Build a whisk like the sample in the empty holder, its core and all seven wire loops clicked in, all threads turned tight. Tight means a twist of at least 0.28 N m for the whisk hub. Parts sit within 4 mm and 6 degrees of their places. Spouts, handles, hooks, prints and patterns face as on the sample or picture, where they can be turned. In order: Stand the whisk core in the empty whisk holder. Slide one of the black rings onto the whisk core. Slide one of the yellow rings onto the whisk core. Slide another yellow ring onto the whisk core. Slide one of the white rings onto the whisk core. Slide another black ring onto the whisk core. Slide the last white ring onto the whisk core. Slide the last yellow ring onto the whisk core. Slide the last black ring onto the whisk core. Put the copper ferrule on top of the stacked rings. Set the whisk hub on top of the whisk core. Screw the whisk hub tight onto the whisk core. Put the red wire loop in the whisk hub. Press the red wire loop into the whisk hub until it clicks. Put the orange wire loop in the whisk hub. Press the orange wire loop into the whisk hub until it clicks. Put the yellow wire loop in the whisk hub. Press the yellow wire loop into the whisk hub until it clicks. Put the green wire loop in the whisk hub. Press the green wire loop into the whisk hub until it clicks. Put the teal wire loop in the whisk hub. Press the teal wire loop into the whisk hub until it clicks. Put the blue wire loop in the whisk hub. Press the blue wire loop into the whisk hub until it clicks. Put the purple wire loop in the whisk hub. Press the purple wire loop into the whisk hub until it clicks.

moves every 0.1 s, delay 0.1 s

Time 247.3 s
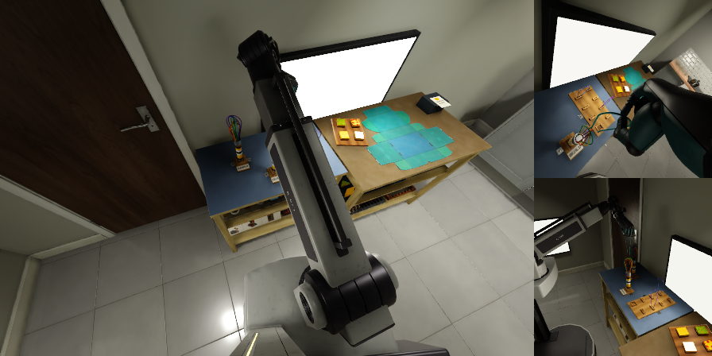C557 R511611407500600500575500566000t518538604i520552602m507534578r492529571l483531563e501571365

hold
hold
R502500501
hold
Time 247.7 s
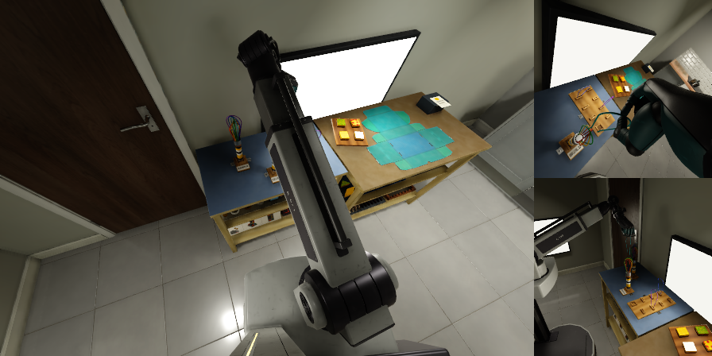C557 R511611407500600500575500566000t518538604i520552602m507534578r492529571l483531563e501571365

hold
hold
R501504501499504500500
R501508501498506501500
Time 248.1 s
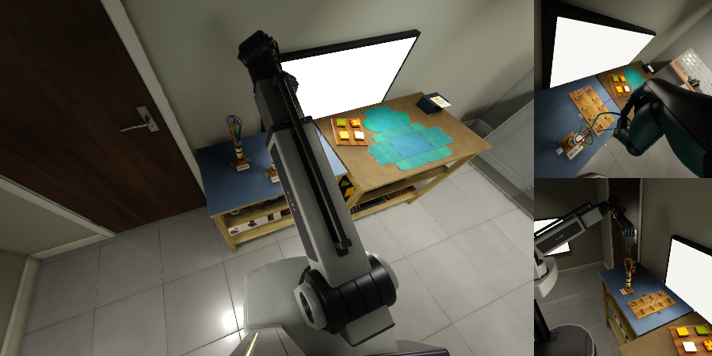C557 R511611407500600500576500565000t518538604i520552602m507534578r492529571l483531563e501572365

R501514502498504501500
R502520501499502500500
R501527500500504500500
R501531500500506500500t501502498i500498499
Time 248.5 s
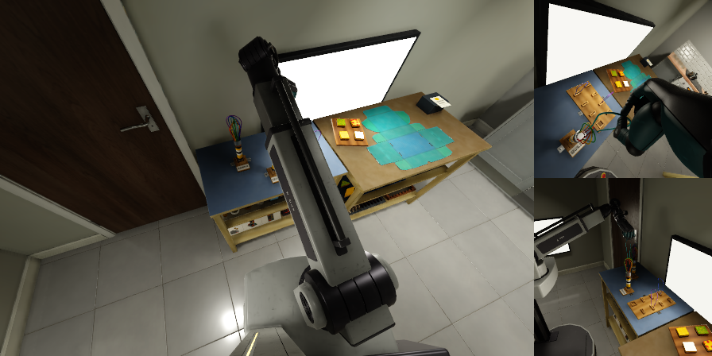C557 R511619407499600498580502560000t518538604i520552602m507534578r492529571l483531563e500578367

R501533501500509500500
R501533501500511500500
R501533501500510500500
R501532500500509500500
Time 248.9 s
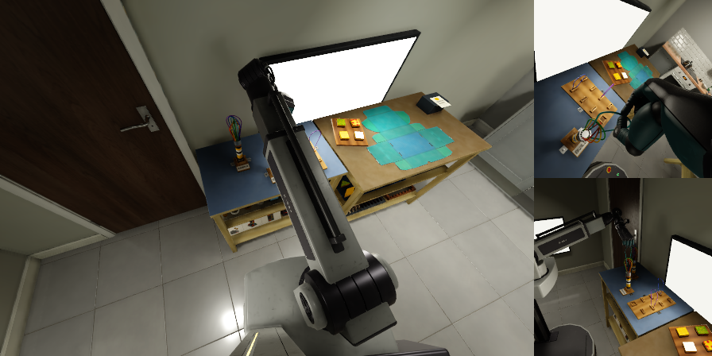C557 R511633407499600499588502548000t518539604i520552603m507534578r492529571l483531563e498591369

R501527500500506501500
R501520501499503501500
R501511501
R501503501500500500500
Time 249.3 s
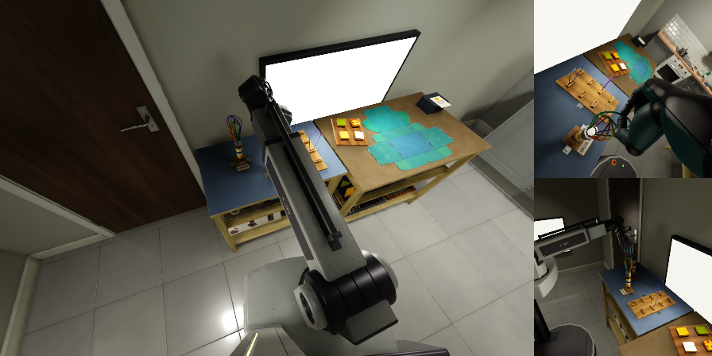C557 R511644407498600498591503541000t518539604i520552603m507534578r492529571l483531563e498598370

hold
hold
R501500501500498499500
R501500501500495498500
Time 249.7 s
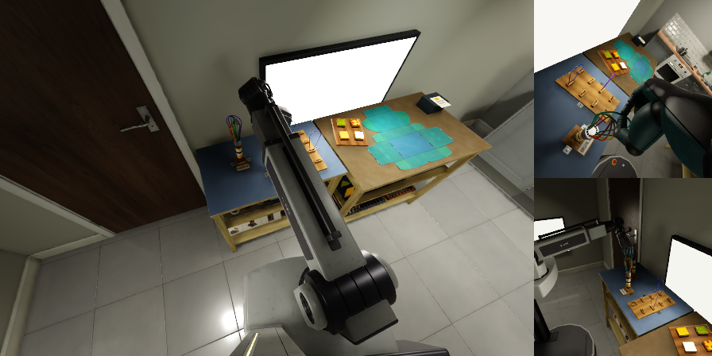C557 R511644407498600498591502542000t518539604i520552603m507534578r492529571l483531563e498598370

R500501500500494498500
R501502500
R501502501
R501503501
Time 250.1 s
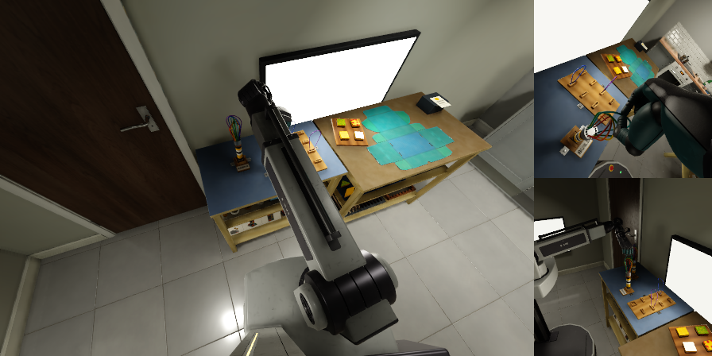C557 R511645406501600498588500547000t518539604i520552603m507534578r492529571l483531563e497599369

R501503501t499501499
R501503501
R501503501500501500500
R501504501500503500500
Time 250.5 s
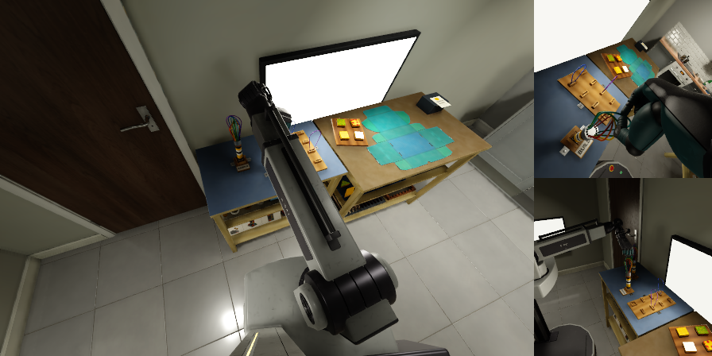C557 R511646407501600498588500547000t518539604i520552603m507534578r492529571l483531563e497600369

R501504501500504500500
R501504500
R501504500
hold
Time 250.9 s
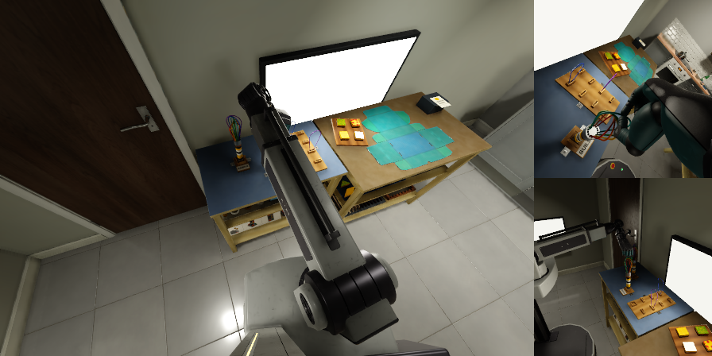C557 R511648406501600499590500543000t517539604i520552603m507534578r492529571l483531563e497602369

hold
hold
Ri500499499r500500499
Rt501500500i500499500r500499500
Rt500499500i500501500r499500500
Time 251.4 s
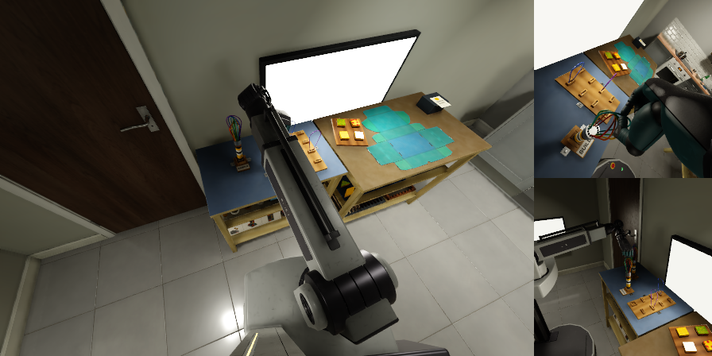C557 R511648406501600499590500543000t517539604i520553603m507534578r492529571l483531564e497602369

Rr500500499
Rt500498500i500501500r500500499
Rt500498500i500501500
Rt500495500i500505501m500500501r500501500
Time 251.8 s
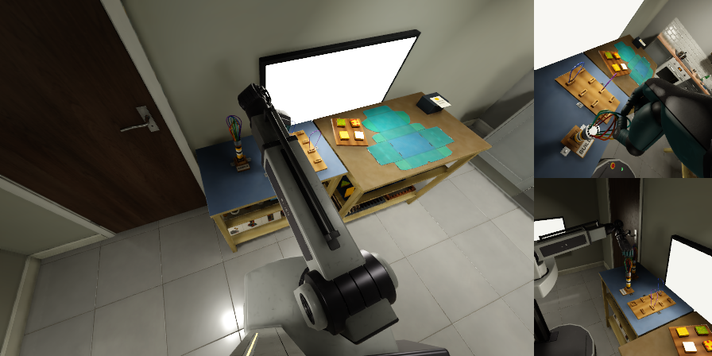C557 R511648406501600499590500543000t518536604i520554603m507534578r492529572l483531564e497602369

Rt500495500i499508502m500501503r500501503l500500502
Rt500497500i499506501m500502506
Rt500501500m500502506r500501503l500500502
R501498501m499501505r500501503l500501502
